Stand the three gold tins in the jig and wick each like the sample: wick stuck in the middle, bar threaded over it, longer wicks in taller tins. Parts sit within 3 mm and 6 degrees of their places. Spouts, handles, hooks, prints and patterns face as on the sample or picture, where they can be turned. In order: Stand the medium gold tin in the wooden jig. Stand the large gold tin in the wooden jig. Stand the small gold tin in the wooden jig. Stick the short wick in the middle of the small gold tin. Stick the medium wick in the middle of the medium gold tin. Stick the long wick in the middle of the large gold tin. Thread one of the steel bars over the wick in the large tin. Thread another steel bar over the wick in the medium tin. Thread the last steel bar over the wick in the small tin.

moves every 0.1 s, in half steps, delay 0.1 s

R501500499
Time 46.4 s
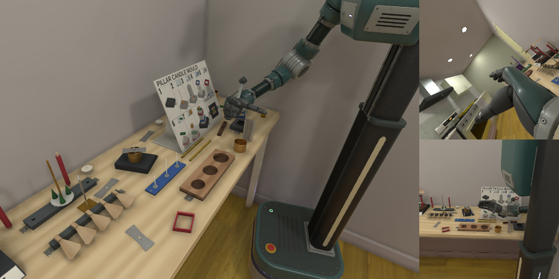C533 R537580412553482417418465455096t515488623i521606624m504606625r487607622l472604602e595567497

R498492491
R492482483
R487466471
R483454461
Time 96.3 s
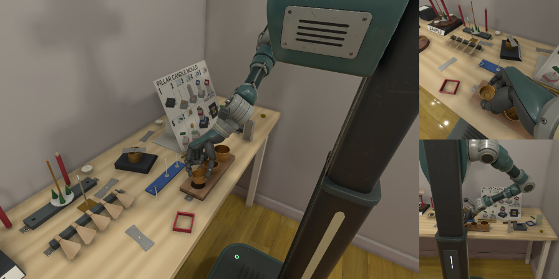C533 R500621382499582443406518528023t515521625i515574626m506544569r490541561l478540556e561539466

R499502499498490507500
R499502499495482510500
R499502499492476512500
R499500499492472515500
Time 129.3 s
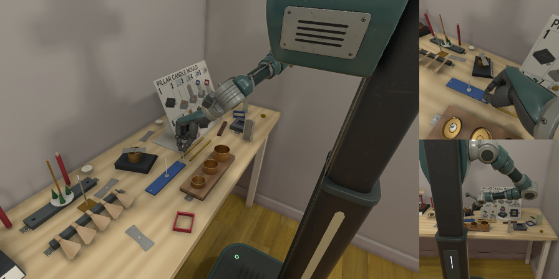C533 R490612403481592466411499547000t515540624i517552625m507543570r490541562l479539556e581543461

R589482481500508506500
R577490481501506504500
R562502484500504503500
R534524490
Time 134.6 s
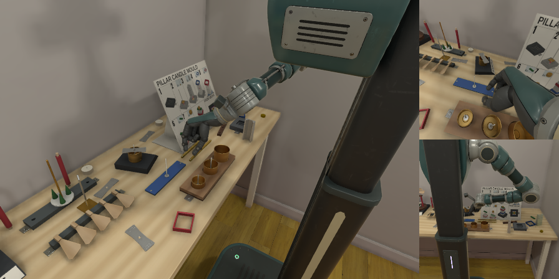C533 R488610397474589462416499555008t515530624i515563625m507543574r490541566l478539559e577548457

R449500495496504501500
R469504496
R486504497
hold
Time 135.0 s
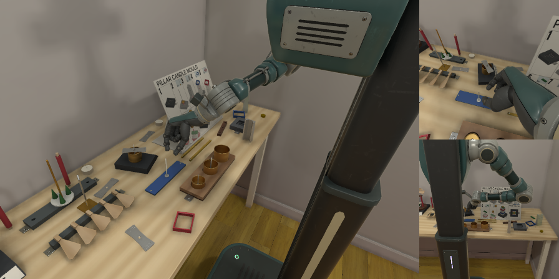C533 R478610397473588460418500557008t515530624i515563625m507543574r490541566l478539559e572551455

hold
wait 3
R503500497
hold
hold
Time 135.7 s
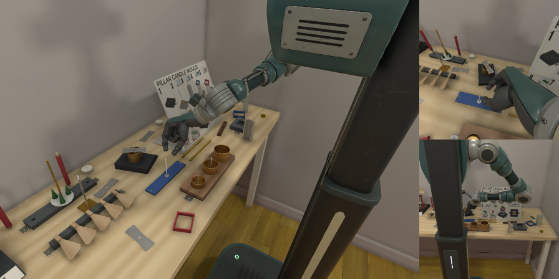C533 R477610396473588460418500557008t515530624i515563625m507543574r490541566l478539559e572551455

hold
R496508493t500501500i500499500
R492516486t500504499i500497499m500500498r500500499l501500499
R489520483t500501500i500499500m499500500r500499500l501500500
R489520483t500503500i500498500m500500499r500500499l500500499
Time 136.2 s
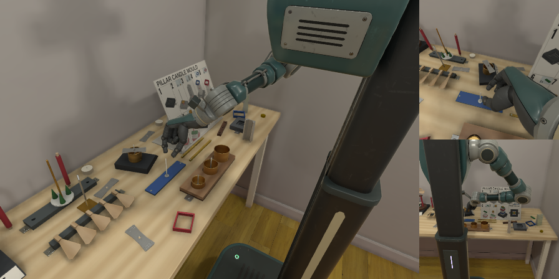C533 R477612395473588460418500557007t515531624i515562625m507543574r490541566l479539559e571552454

R492520486i500499500m500500498r500500498l500500498
R493516487t500500501i500500501m500500501r500500501l500500501
R498508491
Rt500499500i500501500
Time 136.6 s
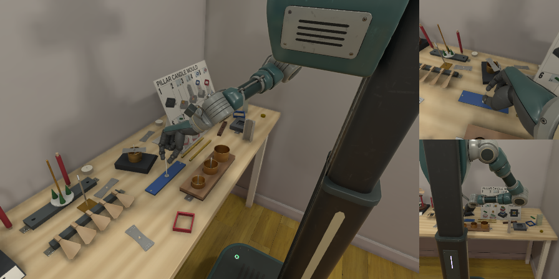C533 R474616392473588460418500557004t515533624i516561626m506543573r490540565l479539559e569555450

hold
hold
Rt500503500i500498500
Rt500505500i500496500
hold
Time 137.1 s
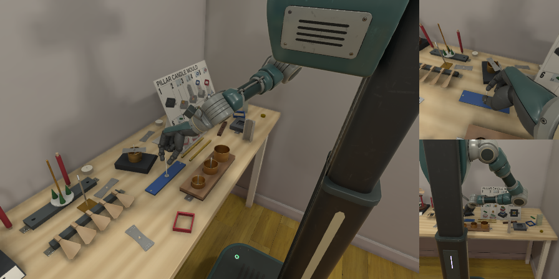C533 R475617392473588460418500557003t515534624i516560625m506543574r490540566l479539560e569555450

Rt500505500i500496500
Rt500504500i500496500
Rt500504500i500496500
Rt500504500i501495500
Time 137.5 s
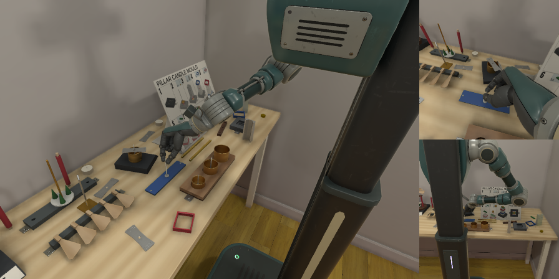C533 R475617392473588460418500557000t515539624i516556626m506543574r490540566l479539560e569555450

Rt500501499i500498499
Rt500503498i500497498m500500498r500500498l500500498
Rt500505498i500496498m500500497r500500497
Rt501506499m500500497l500500497
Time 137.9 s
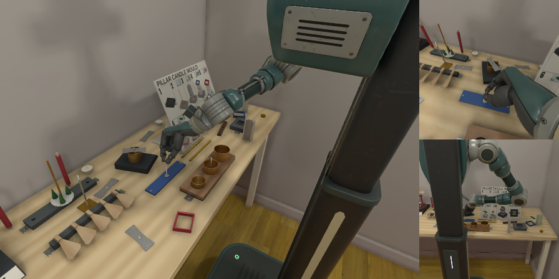C533 R475617392473588460418500557000t515540624i516554625m506543573r490540565l479539559e569555450

Ri501495499m500500497r500501498
hold
R500498497
R500488497
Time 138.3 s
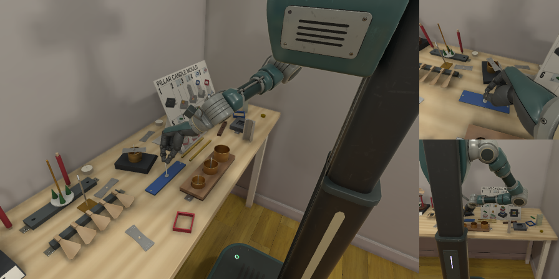C533 R475617392473588460418500557000t515541625i516554626m506544570r491541563l479539556e569555450

R501476499
R500472500
R500478497e495490513
R500488497
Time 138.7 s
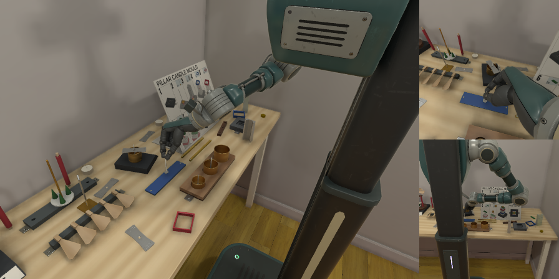C533 R475612392473588460418500557000t515541625i517554626m506543570r491541563l479539556e569555451

hold
Rm500500499r499500499l500501499
hold
R504498499
R517496506500504500500
R535492517500510500500
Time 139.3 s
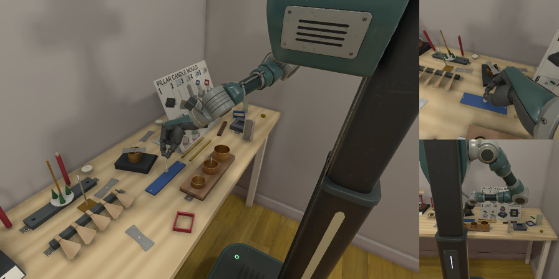C533 R475611393473588461418500557000t515541625i517554626m506544569r490541562l478540556e568554452

R558488528500516500500
R576484536500522500500
R586482540501524501500e579464517
R590482542501524501500e576454520
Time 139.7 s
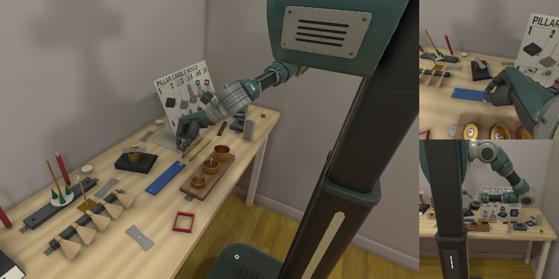C533 R491608401467588465427500569000t515541625i517554626m506544569r490541562l478540556e584548455

R590482545500524500500e576448520
R590482545500526500500e571444519
R590482542500526500500e563438518
R585486539500524500500e554438518
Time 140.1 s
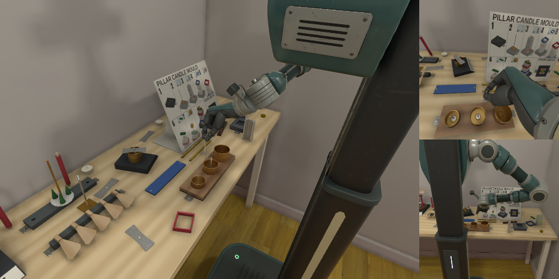C533 R510604411461588472441500581000t515541625i517554626m506544569r490541562l478540556e599537459

R567500531500518500500e538452511
R544518522500512500500
R522538509500506500500
R507550502
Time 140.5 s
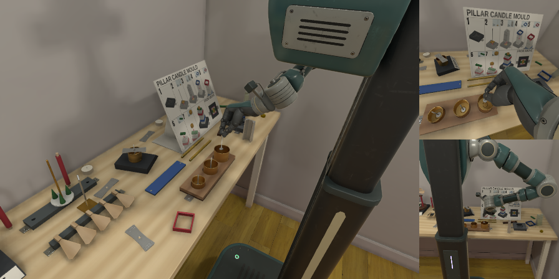C533 R520605416458587476449500586000t515541625i517554626m506544569r490541562l478540556e604530461

R499546499
R499532499
R500516497
R500506497
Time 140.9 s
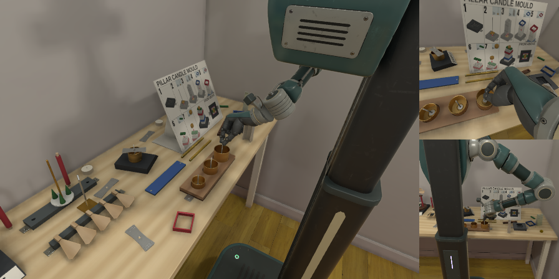C533 R520614416458587476450500586000t515541625i517554626m506544569r490541562l478540556e604534458

hold
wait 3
R497498500
hold
hold
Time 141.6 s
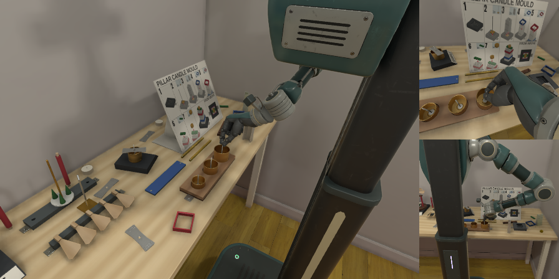C533 R520614417458587476450500586000t515541625i517554626m506544569r490541562l478540556e604534458

hold
R499504499
R499508499
R500508497
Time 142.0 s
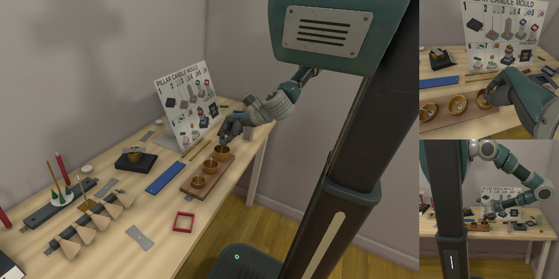C533 R520615417458587476450500586000t515541625i517554626m506544569r490541562l478540556e604535458

R500508497
R501508499
R500506500
hold
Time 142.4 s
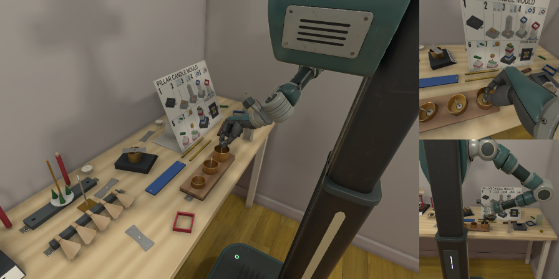C533 R520616417458587476450500586000t515541625i517554626m506543569r490541562l478540556e604535457

R499502499
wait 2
R500494500
R500488500
R497490500
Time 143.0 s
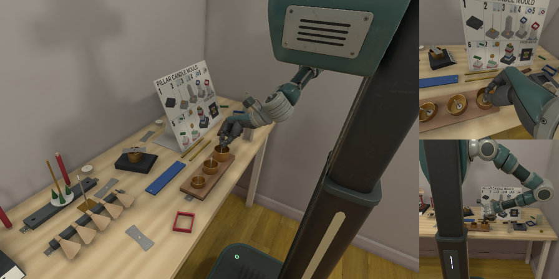C533 R520616417458587476450500586000t515541625i517554626m506543569r490541562l478540556e604535457

hold
hold
R500500497
hold
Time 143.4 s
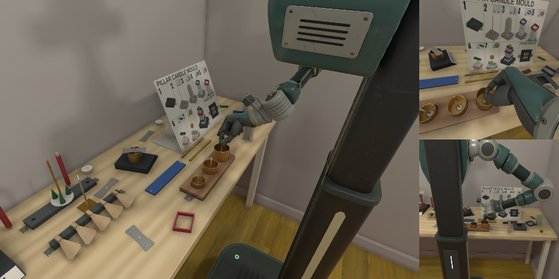C533 R520615417458587476450500586000t515541625i517554626m506543569r490541562l478540556e604535458

hold
R500500497
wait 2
R501504499t501504499i500497499
R504506499t500501500i500499500
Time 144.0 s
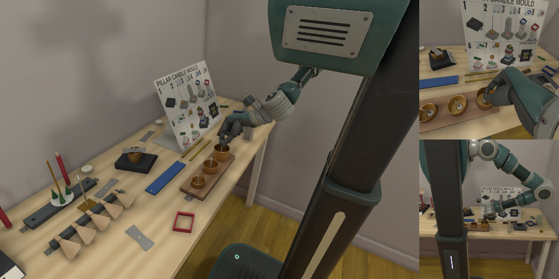C533 R520615417458587476450500586000t515541625i517554626m506543569r490541562l478540556e604535458

Rt500499500i500501500
R500498500t500499500i500501500
R499496499t500498500i500502500
Rt500497500i500503500
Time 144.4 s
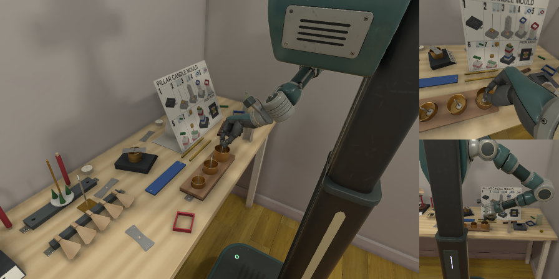C533 R521616417458587476450500586000t515539625i516555626m506543569r490541562l478540556e604535457

Rt500494500i499505500m500500501r500500501l500500501
Rt500494500i499505500m500500502r500500502l500500502
Rm500499503l501499503
Rm500500502r500500502
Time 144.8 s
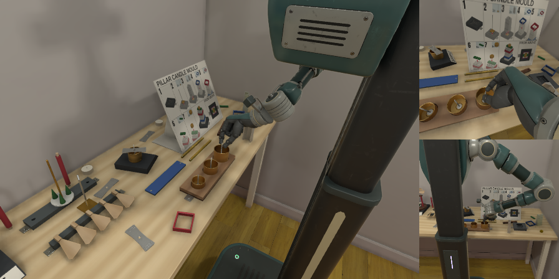C533 R520615417458587476450500586003t515534625i516560626m506544570r490541563l478540556e604535458

R499498499m500500502r500500502l501499502
R500482500m500500502
R499462501m500500502r500499501
R478450496502502496500e487492515
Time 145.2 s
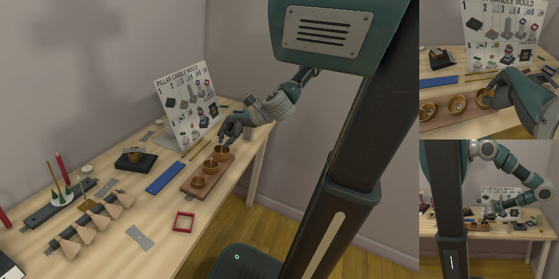C533 R520614417458587476450500586005t515532625i516561626m506543573r490541565l479539559e604534458

R445446491505504493500t500501500i500499500
R414460481506506489500
R396478476506506486500
R391488473508506485500e404588461
